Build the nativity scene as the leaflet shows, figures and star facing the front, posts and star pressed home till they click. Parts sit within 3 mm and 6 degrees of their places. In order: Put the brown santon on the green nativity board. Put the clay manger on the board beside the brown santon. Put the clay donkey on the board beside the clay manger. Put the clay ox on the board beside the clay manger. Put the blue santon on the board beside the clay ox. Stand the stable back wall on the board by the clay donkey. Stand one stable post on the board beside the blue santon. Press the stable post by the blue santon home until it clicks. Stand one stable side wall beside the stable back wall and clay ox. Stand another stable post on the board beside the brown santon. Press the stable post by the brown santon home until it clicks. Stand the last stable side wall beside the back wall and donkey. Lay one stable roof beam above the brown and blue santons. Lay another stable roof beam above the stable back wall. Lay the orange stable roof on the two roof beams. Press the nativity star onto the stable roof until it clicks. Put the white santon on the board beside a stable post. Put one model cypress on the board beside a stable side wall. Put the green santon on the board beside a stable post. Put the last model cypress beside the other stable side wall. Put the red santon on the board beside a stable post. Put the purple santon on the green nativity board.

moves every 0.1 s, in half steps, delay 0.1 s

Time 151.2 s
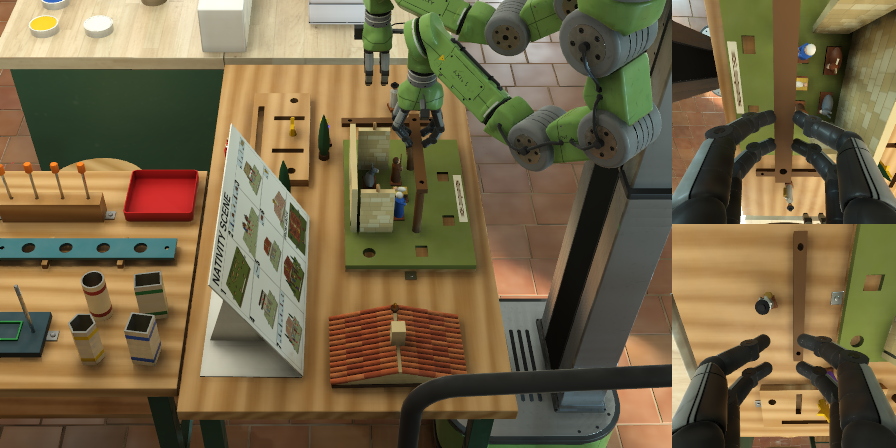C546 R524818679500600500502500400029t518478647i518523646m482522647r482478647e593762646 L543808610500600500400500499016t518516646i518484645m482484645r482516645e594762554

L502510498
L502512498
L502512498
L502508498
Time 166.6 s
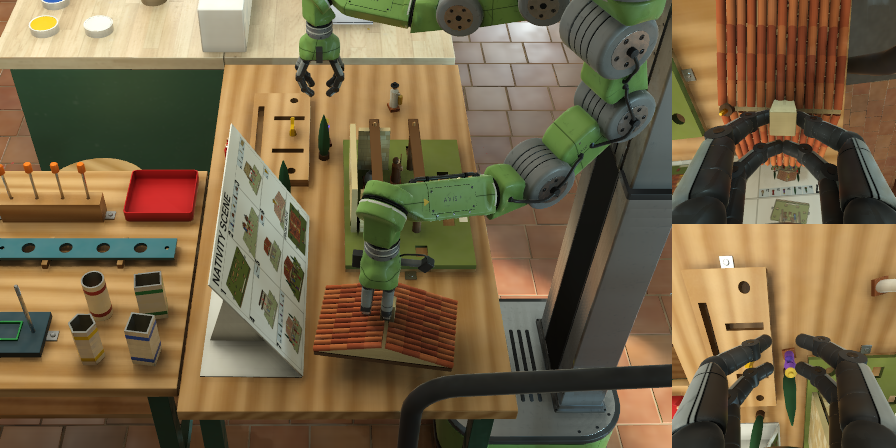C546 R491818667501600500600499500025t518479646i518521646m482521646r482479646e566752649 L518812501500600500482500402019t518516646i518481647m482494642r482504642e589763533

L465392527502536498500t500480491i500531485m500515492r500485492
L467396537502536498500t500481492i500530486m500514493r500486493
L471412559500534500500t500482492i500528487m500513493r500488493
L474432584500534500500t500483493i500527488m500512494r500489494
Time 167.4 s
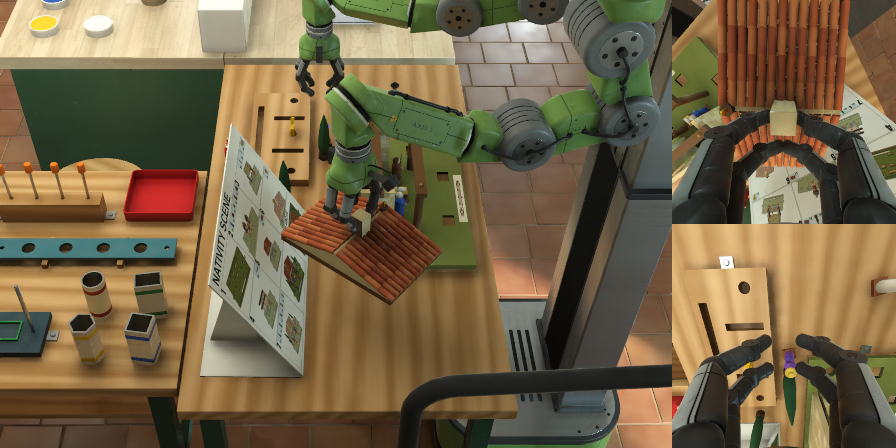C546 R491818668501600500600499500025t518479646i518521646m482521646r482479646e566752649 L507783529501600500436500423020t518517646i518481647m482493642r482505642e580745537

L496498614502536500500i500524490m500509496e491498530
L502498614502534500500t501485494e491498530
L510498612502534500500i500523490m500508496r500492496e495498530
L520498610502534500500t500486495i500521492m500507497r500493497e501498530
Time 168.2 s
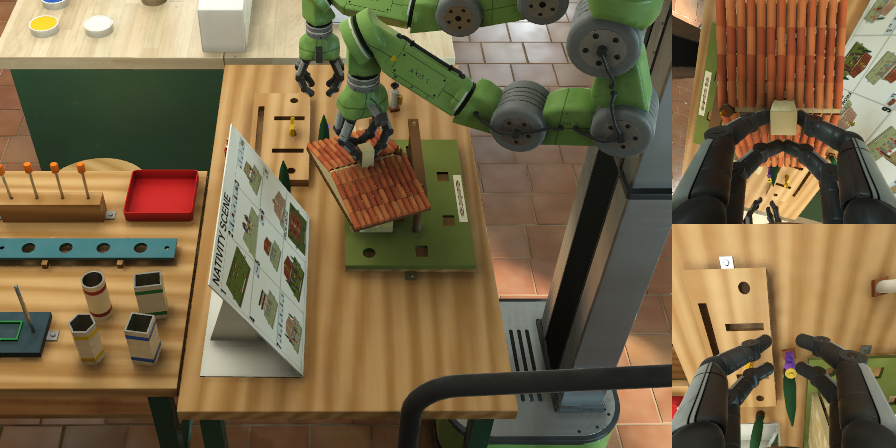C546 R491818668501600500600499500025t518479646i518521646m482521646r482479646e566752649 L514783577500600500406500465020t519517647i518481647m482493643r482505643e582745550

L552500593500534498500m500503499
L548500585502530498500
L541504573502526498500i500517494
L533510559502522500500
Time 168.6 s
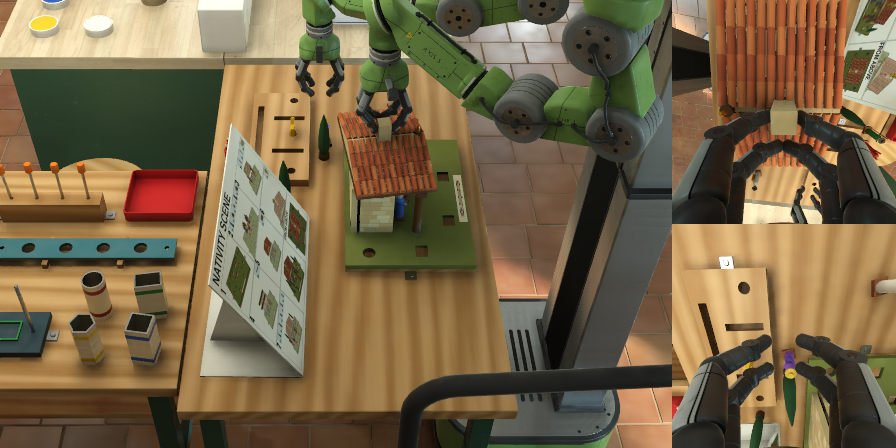C546 R491818668501600500600499500025t518479646i518521646m482521646r482479646e566752649 L524784596501600500401500488021t519518647i518481647m482493643r482506643e585745555

L525518540502516500500t500490496i500516494m500503499r500498499
L518522526502512500500m500502499
L510514512i500515494r500499499
hold
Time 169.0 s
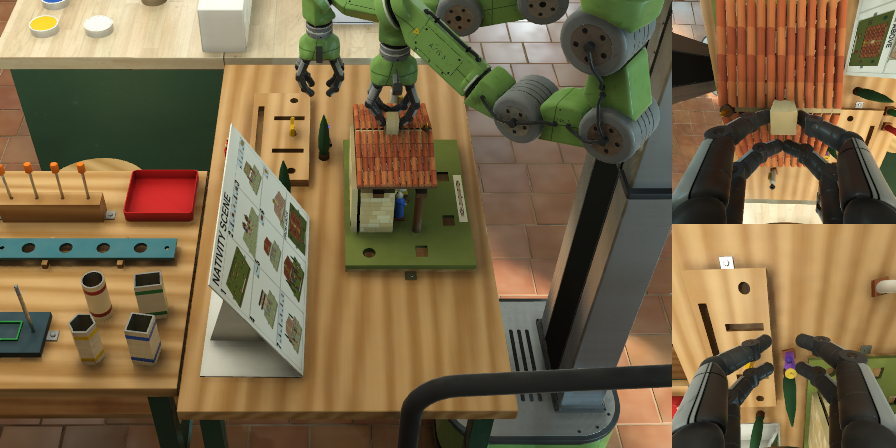C546 R491818668501600500600499500025t518479646i518521646m482521646r482479646e566752649 L529788605501600500400501500021t519518647i518481647m482492643r482506643e586748558

hold
Lt500489496i500517494m500503499r500496499
Lt500488495i500518493m500504498r500495498
hold
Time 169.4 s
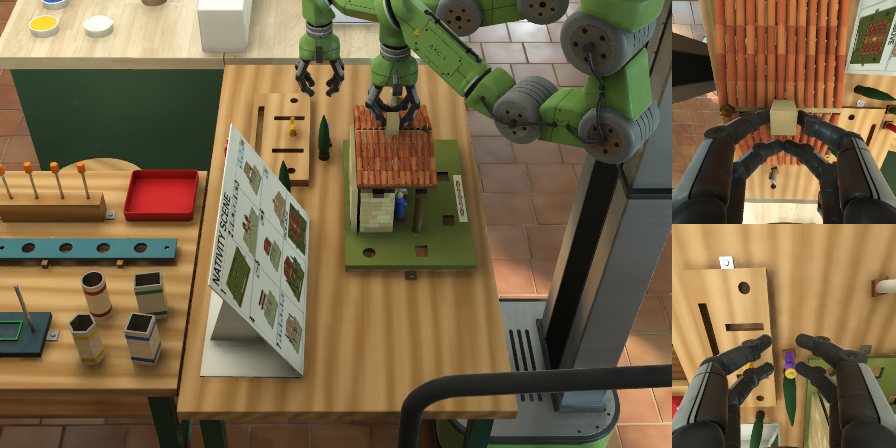C546 R491818668501600500600499500025t518479646i518521646m482521646r482479646e566752649 L529788605501600500400501500021t519518647i518481647m482493643r482506643e586748558

L504498496r500496498
Lt500489496
hold
hold
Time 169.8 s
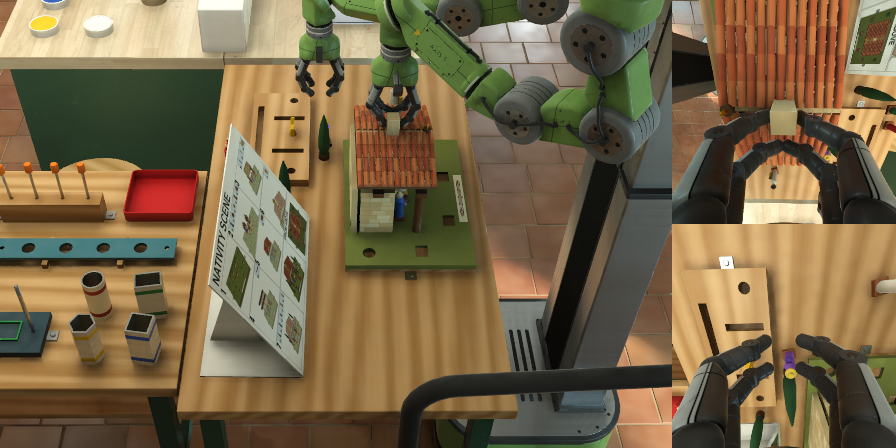C546 R491818668501600500600499500025t518479646i518521646m482521646r482479646e566752649 L529789604501600500400501500021t519517647i518481647m482493643r482505643e586748557

L500500498498500500500
L500506500
L500508500
L502508498
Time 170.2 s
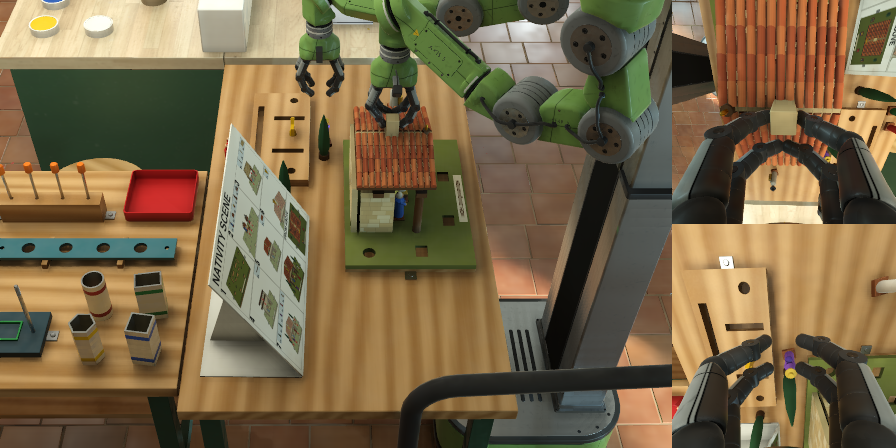C546 R491818668501600500600499500025t518479646i518521646m482521646r482479646e566752649 L529790605501600500400501499021t519518647i518481647m482493643r482505643e586748558

L502508498
L502510498i501517494m500503499r500497499
L502508498
L502508498
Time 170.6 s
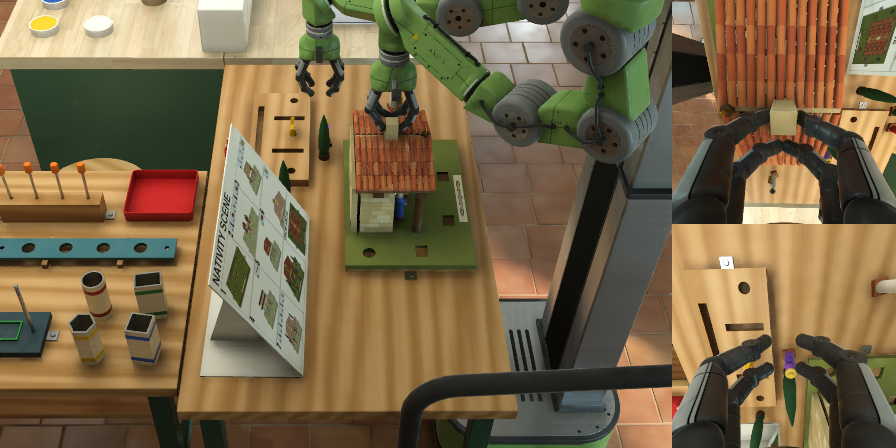C546 R491818668501600500600499500025t518479646i518521646m482521646r482479646e566752649 L528792605501600500400501500021t519518647i518481647m482493643r482506643e586750558

L502504498
Lt500490496i501516494m500502499r500498499
Li501516494
Li501515494
R500498496 L504500498t500492497i501512496m500502499r500499499
R486502480 Lt500497499i500504499m500501500r500499500
R471504461 L502498498t500501500i500499500m500499500r500501500
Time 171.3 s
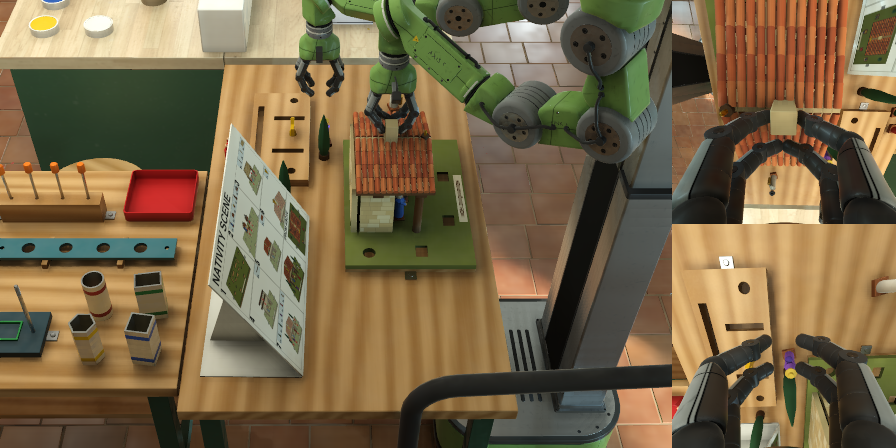C546 R491818668501600500600499500025t518479646i518521646m482521646r482479646e566752649 L528793605501600499400501499021t519518647i518481647m482492643r482506643e586751558

R457508447 L502498498t500501500i500498500r500501500
R451508443500498502500 Lt500501500i500498500m500498500r500502500
R455508445 Lt500502500i500498500m500497500r500503500
R461506453 Lt500505500i500495500m500491501r500509501
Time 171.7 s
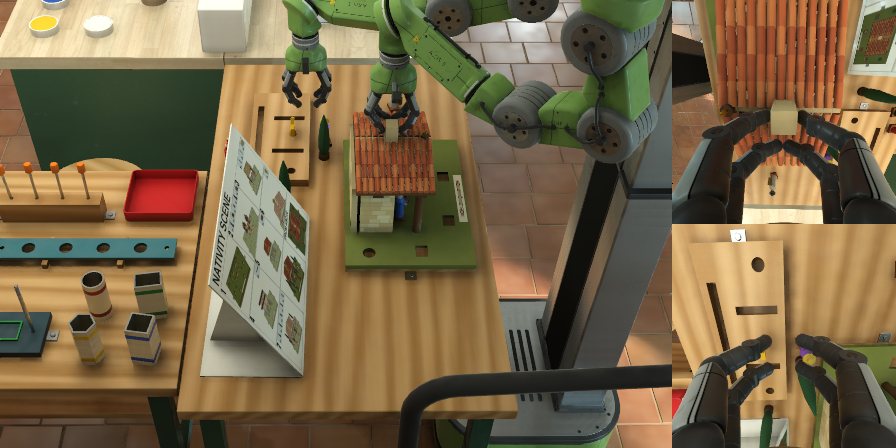C546 R482820658501600500600499501025t518479646i518521646m482521646r482479646e558751647 L528793605501600499400501500025t519520647i518479647m482491643r482507643e586751558

R473502463 Lt500510500i500491500m500484503r500517503
R482500474 L504494498t500507500i500494500m500484503r500517503
R492500486 L502472498i500496499m500488502r500513502
L500448494500498500500r500507501
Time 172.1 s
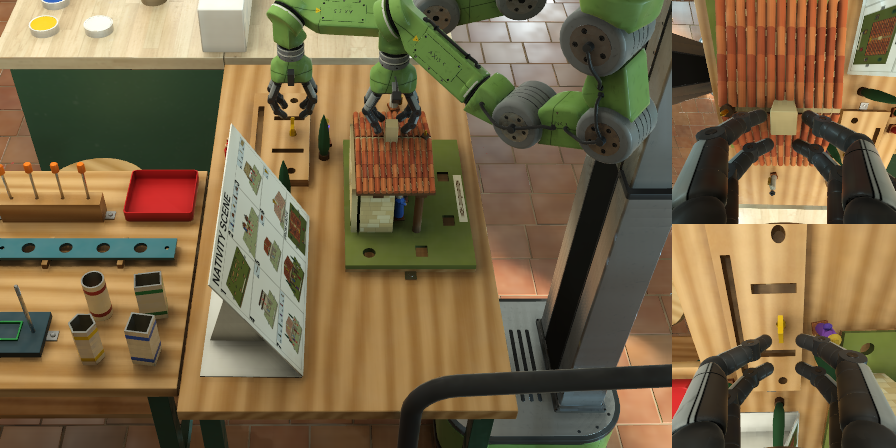C546 R475821650501600500600499501025t518479646i518521646m482521646r482479646e552749644 L528793605501600499400501500040t519528647i518472647m482478646r482521645e586750558

L490434478500476500500
R502498500 L481434456500454500500m500498500r500502500
L467456431500440500500e488474484
L460482415500434498500r500501500e486494480
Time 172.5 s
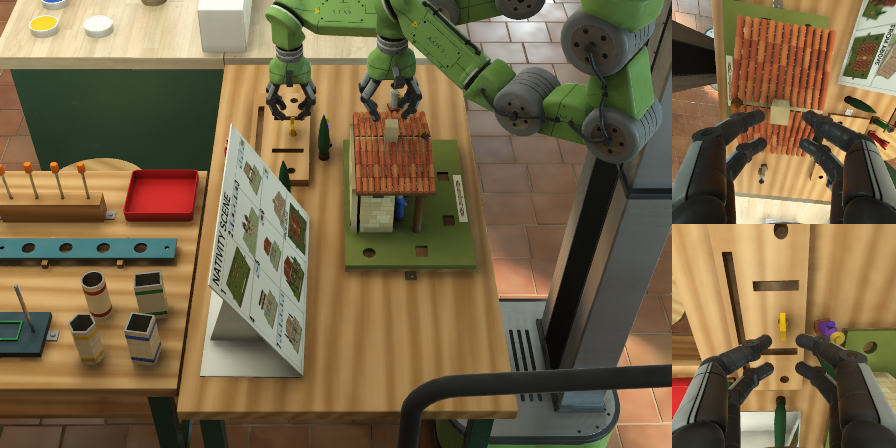C546 R475821650500600500600500501025t518479646i518521646m482521646r482479646e551749644 L526781600500600500401500483042t519529647i518471646m482472646r482528646e585742557

L456498409500432498500e484500478
L454498409498432500500e482500478
L456500411498432500500
L458498411498432502500
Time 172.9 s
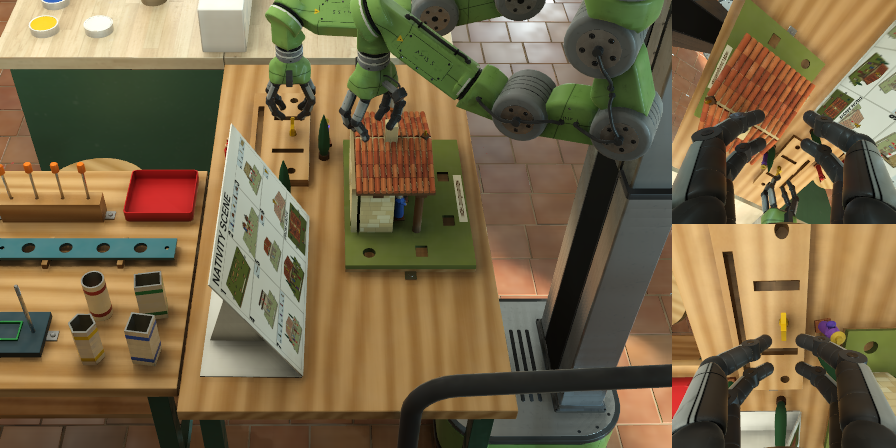C546 R475821650500600500600500501025t518479646i518521646m482521646r482479646e551749644 L516779582502600501421502438042t519529647i518471646m482471646r482528646e582741552

L460498409498432502500
Re496496500 L464500407498432502500e476502478
L476500404498432500500e484504476
L490498402498432500500e494502474
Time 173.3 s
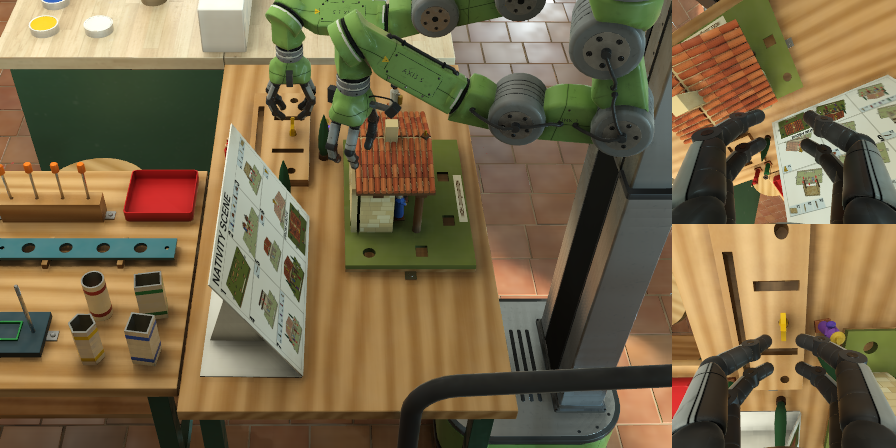C546 R475821650500600500600500501025t518479646i518521646m482521646r482479646e551749644 L507779563501600501462501408042t519529647i518471646m482471646r482528646e578740547

L502498400498432502500e505504472
L510500400498432502500e507504472
L512498400498432500500e505502472
L510498400498432500500e499502472
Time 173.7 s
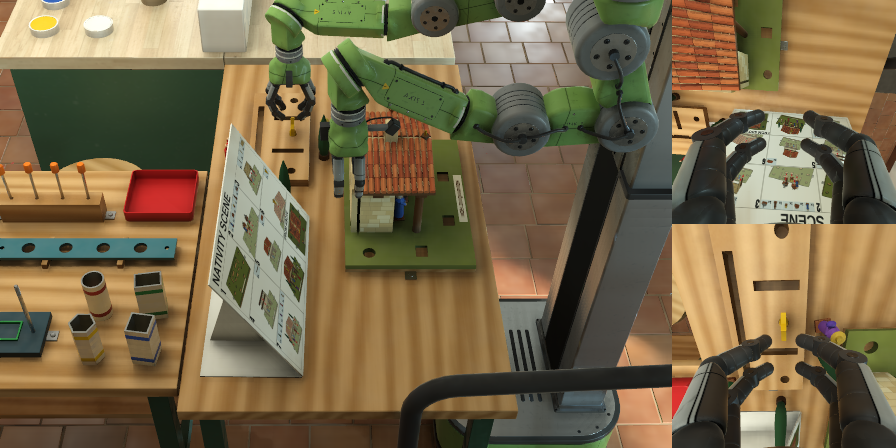C546 R475821650500600500600500501025t518479646i518521646m482521646r482479646e551749644 L506779542501600501511501401042t519529647i518471646m482471646r482528646e579741541

L508500400498434500500e497500472
L510502400498434500500e495498472
L518510404498432500500e502502474
L528522412498432500500e512510478
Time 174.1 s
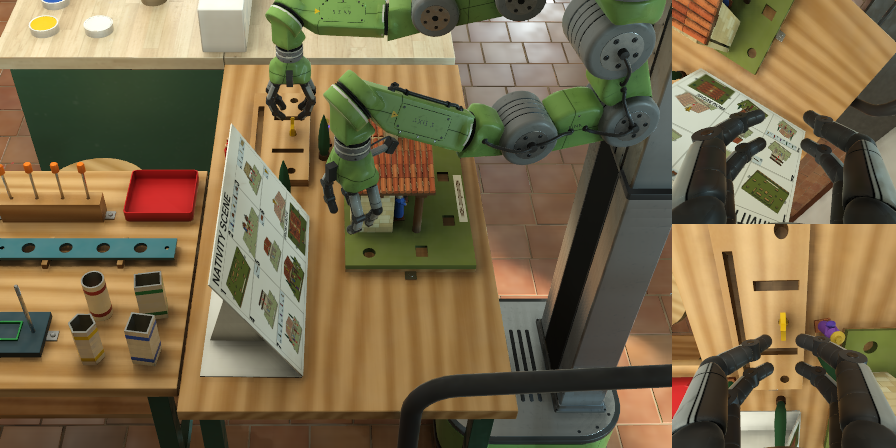C546 R475821650500600500600500501025t518479646i518521646m482521646r482479646e551749644 L507779520501600501558500418042t519529647i518471646m482471646r482528646e579740535

Re498498500 L543542435498432500500e526526488
L555560455498434500500
L559568469498436500500
L554564477498442500500
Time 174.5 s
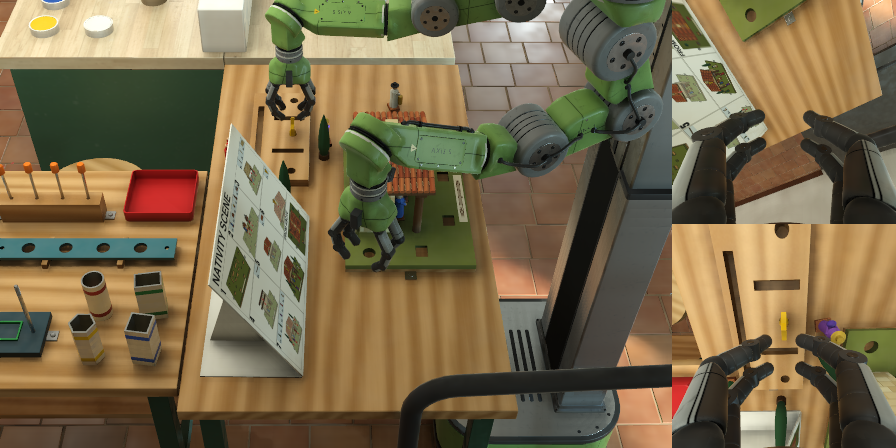C546 R475821650500600500600500501025t518479646i518521646m482521646r482479646e551749644 L515788505500600501590500456042t519529647i518471646m482471646r482528646e584745532

L544552485498456500500
L532538489498470500500
L516520492500484500500
L506506498
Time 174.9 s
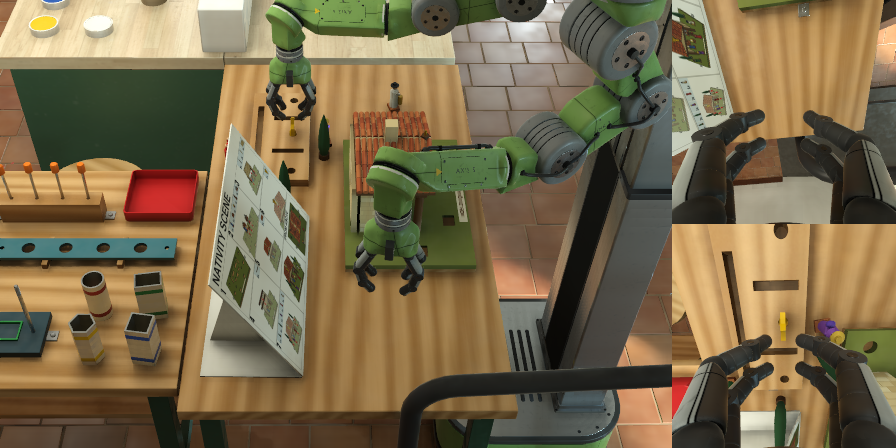C546 R475821650500600500600500501025t518479646i518521646m482521646r482479646e551749644 L524799501500600500599500489042t519529647i518471646m482471646r482528646e592750534

hold
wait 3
L502498502
hold
hold
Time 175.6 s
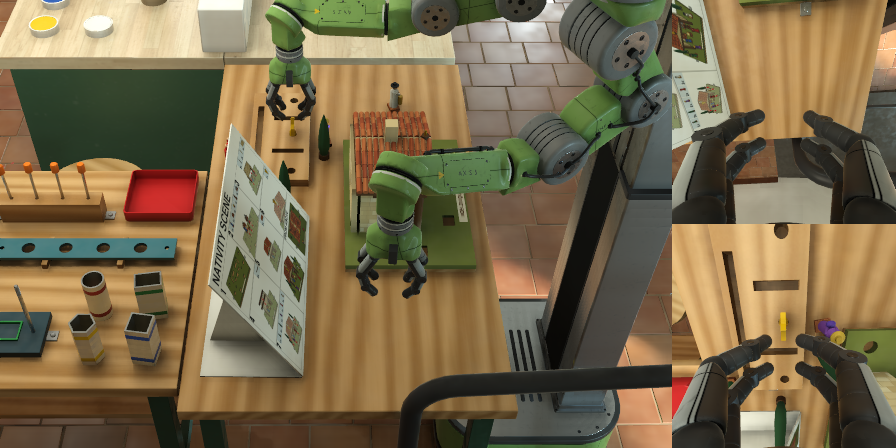C546 R475821650500600500600500501025t518479646i518521646m482521646r482479646e551749644 L524800501500600501600500491042t519529647i518471646m482471646r482528646e593750534

hold
R502518502
R502540502500502502500
R502554500
R500554500
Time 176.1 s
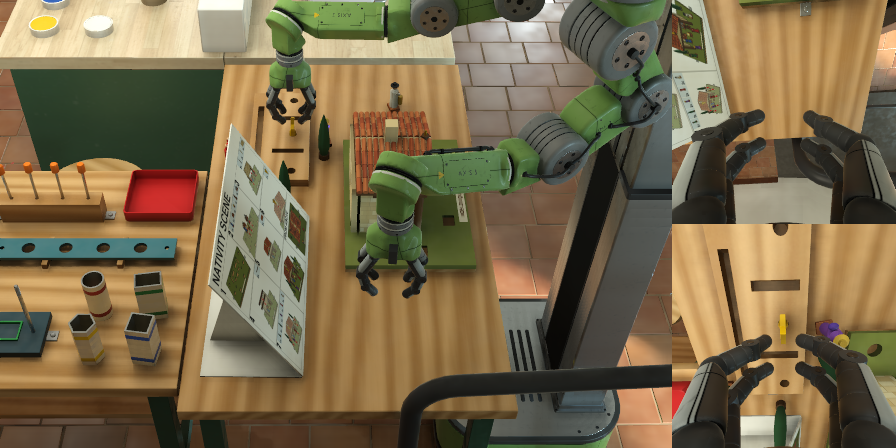C546 R475826650500600500600500501025t518479646i518521646m482521646r482479646e551750644 L524800501500600501600500491042t519529647i518471646m482471646r482528646e593750534

R502548500
R502536500t500502500i500498500m500498500r500502500
R502522500t500504500i500496500m500496500r500504500
R502510500
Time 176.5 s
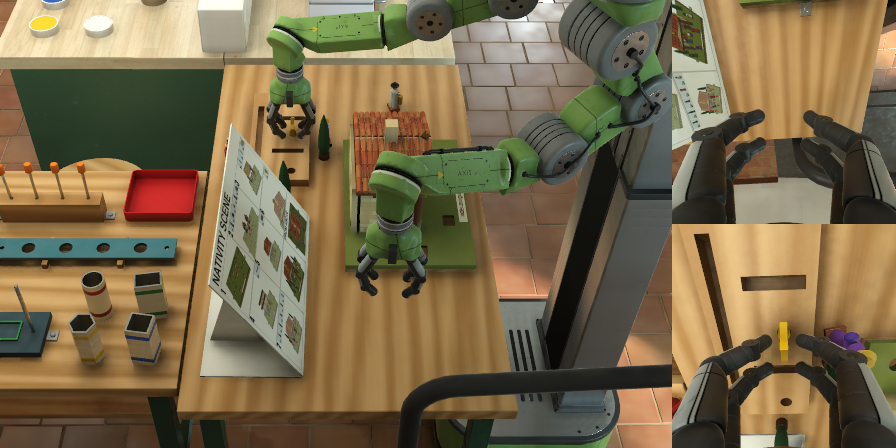C546 R474836650500600500600500500025t518480646i518521646m482521646r482480646e549752644 L524800501500600501600500491042t519529647i518471646m482471646r482528646e593750534

R504504500t500504500i500496500m500496500r500504500
Rt500504500i500496500m500496500r500504500
Ri500496500m500496500r500504500
Rt500504500i500496500m500496500r500504500
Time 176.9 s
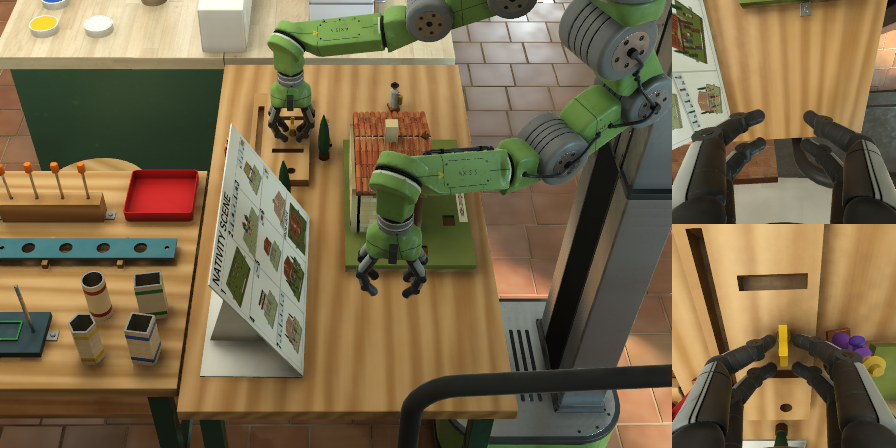C546 R474838650499600500600501500015t518485646i518516646m482516646r482484646e549752644 L524800501500600501600500491042t519529647i518471646m482471646r482528646e593750534

Rt500504500i500496500m500496500r500504500
Ri500496500m500496500r500504500
Rt500504500i500496500m500496500r500504500
Rt500499500i500501500m500496500r500504500
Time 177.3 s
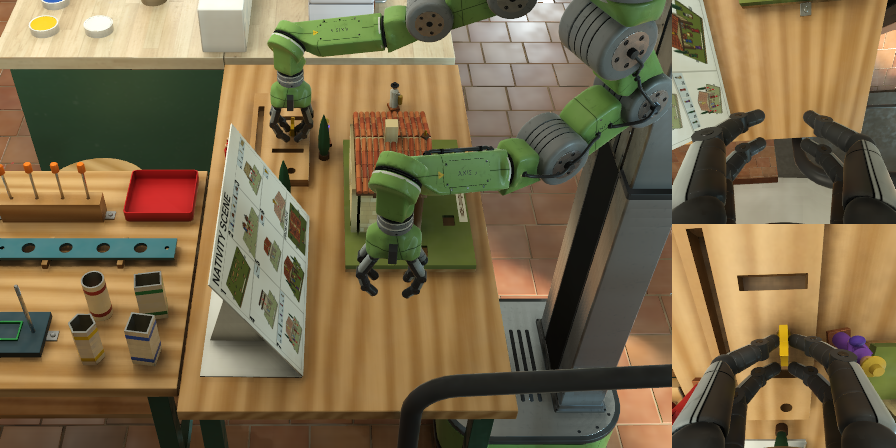C546 R474838650499600500600501500007t518489646i518512647m482512646r482489646e549752644 L524800501500600501600500491042t519529647i518471646m482471646r482528646e593750534

Ri500501500m500496500r500504500
Rm500495500r500504500
Rt500501500i500498500m500499500r500501500
Rt500510496i500486494m500488494r500511494
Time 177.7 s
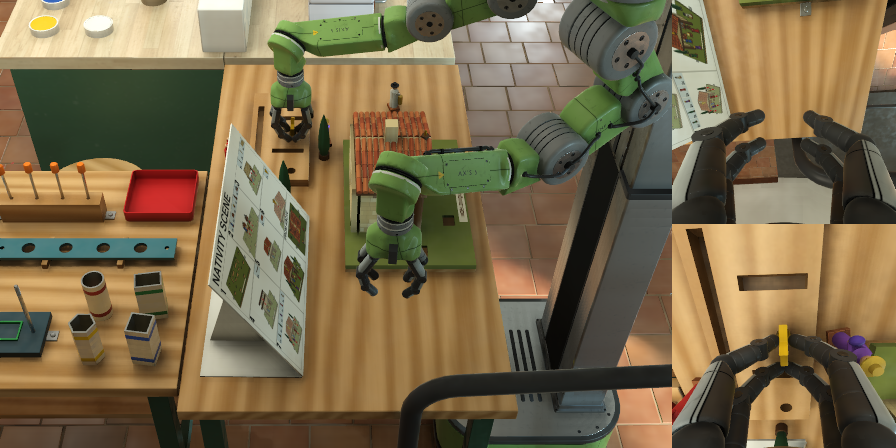C546 R474838650499600500600501500008t518488646i518513647m482507647r482493647e549752644 L524800501500600501600500491042t519529647i518471646m482471646r482528646e593750534

R502494502t500518492i500475487m500477486r500523486
R502470500t500522488i500469481m500471481r500529481
R504440498i500470482
R512414484t500520489
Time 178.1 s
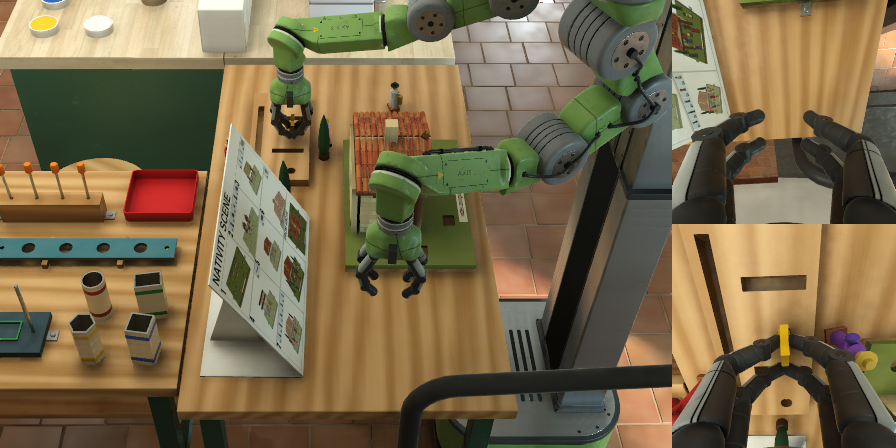C546 R474834650499600500600501500002t518492645i518510646m482505645r482495645e549752644 L524800501500600501600500491042t519529647i518471646m482471646r482528646e593750534

R521402466
R531404447t500519490
R539412433
R545420427
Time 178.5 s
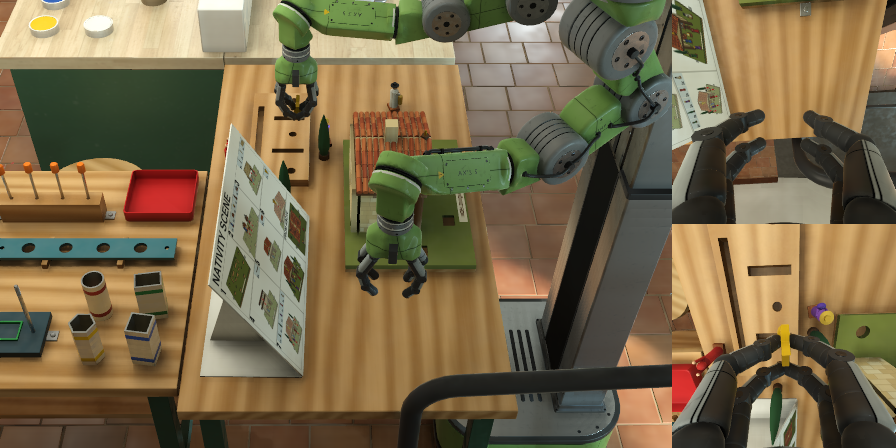C546 R479814642498600500600502500002t518492645i518510646m482505645r482495645e556750641 L524800501500600501600500491042t519529647i518471646m482471646r482528646e593750534

R545422425
R543420425500500496500 L502498502
R543420427e518462474 Le500502500
R541426431
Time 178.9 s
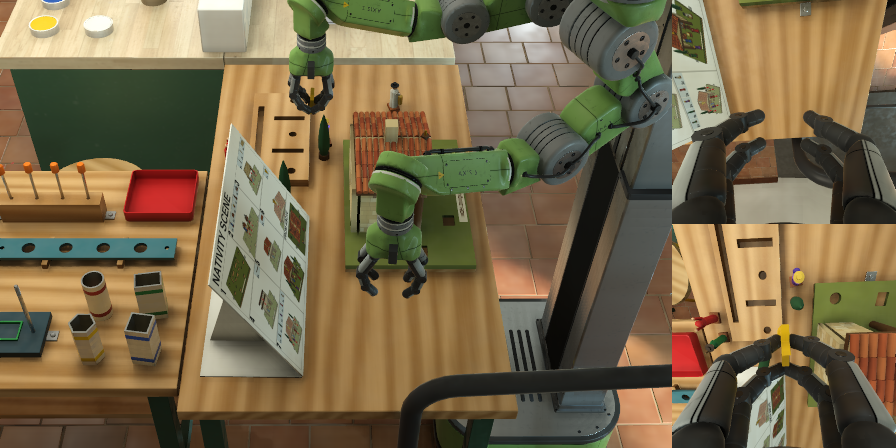C546 R488797626498600500600502500002t518492645i518510646m482505645r482495645e564747636 L524800501500600501600500491042t519529647i518471646m482471646r482528646e593750534

R539434439
R531448451
R523462464
R512480482
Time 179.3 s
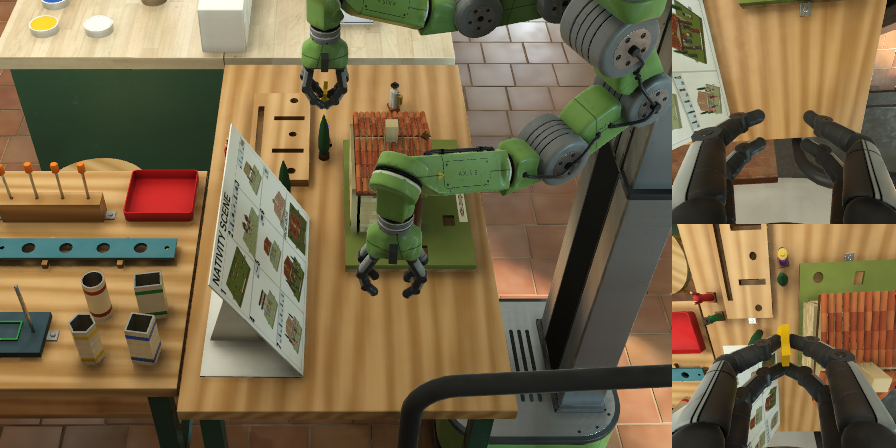C546 R494785614499600500600501500002t519492645i518510646m482505645r482495645e568741631 L525800501500600501600500491042t519529647i518471646m482471646r482528646e593750534

hold
R502498500
hold
B499499500
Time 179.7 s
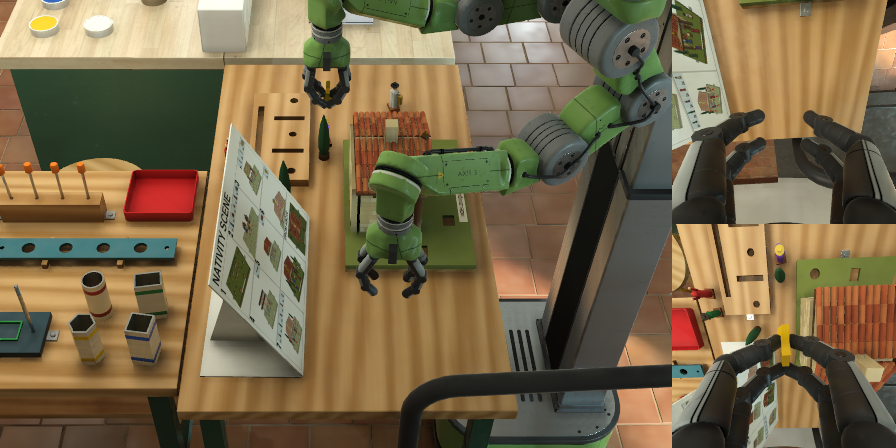C546 R495783612500600500600500500002t519492645i518510646m482505645r482495645e568739630 L524800501500600501600500491042t519529647i518471646m482471646r482528646e593750534

B493495500
B481487500
B468478500
B459471500
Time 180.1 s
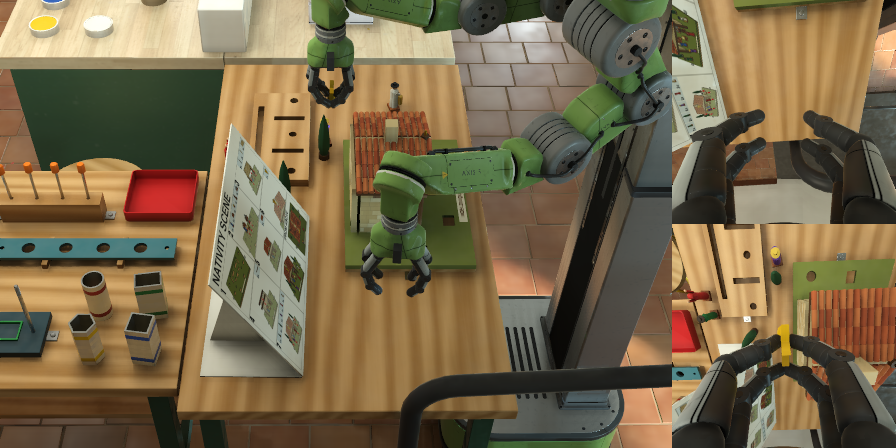C546 R499784615501600501600499500002t518492645i518510646m482505645r482495645e572739633 L528801504501600501600499491042t519529647i518471646m482471646r482528646e596750537

B455468500
B455469500
B460473500
B470480500
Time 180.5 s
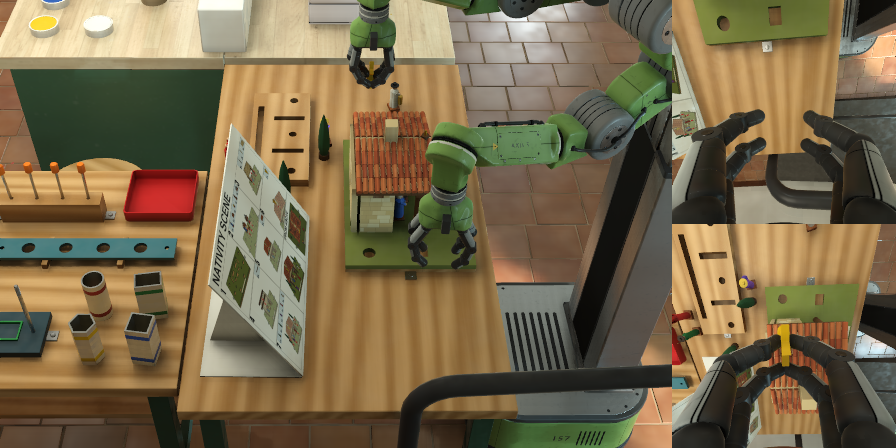C546 R521783630499600500600501500002t519492645i518510646m482505645r482495645e590739646 L550799519500600500600500491042t519529647i518471646m482471646r482528646e615750550

B484489500
hold
hold
hold
